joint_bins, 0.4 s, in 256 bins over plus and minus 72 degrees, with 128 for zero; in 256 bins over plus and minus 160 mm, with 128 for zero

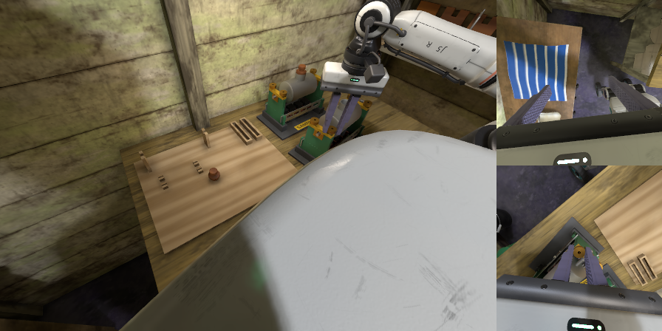R joints 104 109 -95 113 -91 100 -117, 265 -538 163, 0 0 -100, 86 51 0, 24. L joints -35 128 38 86 120 -89 19, 466 398 295, 0 0 -100, 0 -100 0, 128. Torso joints 390. Base. Head -46 50. Camera 123 -55 534, 45 -46 -77, -72 -70 0

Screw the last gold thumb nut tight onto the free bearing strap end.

129 128 129 128 128 129 212 41 128 128 128 127 128 127 128 255 125 128 128 128 128 128
